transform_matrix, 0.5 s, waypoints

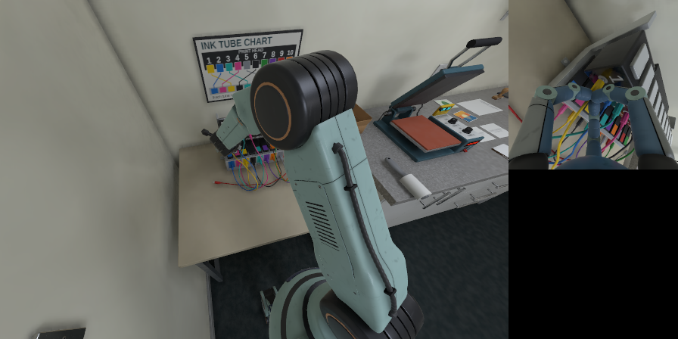R 637 160 1015, 72 -6 -69, 26 -90 36, 1, tips 0 -10 133, 4 2 130, -8 6 133. Base. Head -14 52. Camera 41 191 1556, 60 -15 -78, -25 -97 0
matrix: 0.641 0.260 0.722 0.637 0.437 -0.897 -0.064 0.160 0.632 0.357 -0.688 1.015; gripper: 0.001; thumb: 0.000 -0.010 0.133; index: 0.004 0.002 0.130; middle: -0.008 0.006 0.133
base: 0.000 0.000 0.000
head: -0.251 0.899

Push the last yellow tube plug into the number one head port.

matrix: 0.641 0.258 0.723 0.652 0.434 -0.898 -0.065 0.160 0.633 0.355 -0.688 1.015; gripper: 0.000; thumb: 0.000 0.001 0.125; index: -0.006 -0.004 0.122; middle: 0.005 -0.003 0.121
